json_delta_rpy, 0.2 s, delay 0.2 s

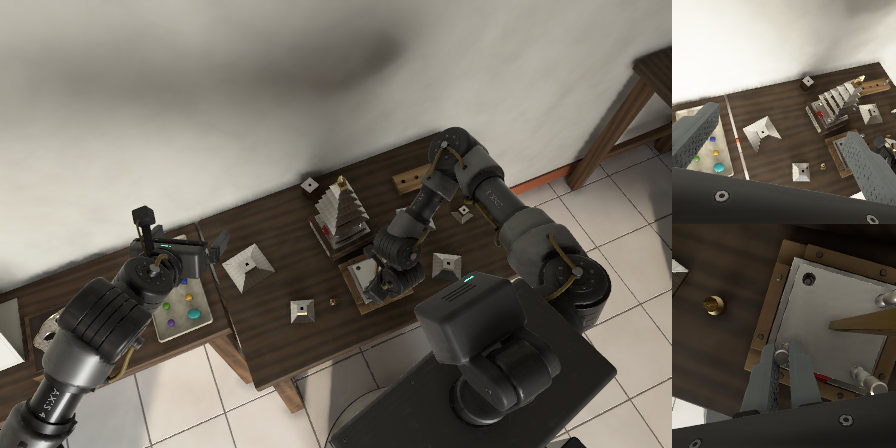R 405 -155 852, 36 10 -93, 27 -96 0, 10. L 554 163 1316, 55 -52 -65, -69 -73 0, 110. Base. Camera 73 197 2095, 38 -28 -88, -62 -79 -2

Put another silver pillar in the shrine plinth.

{"right": {"grip": 0.23}}
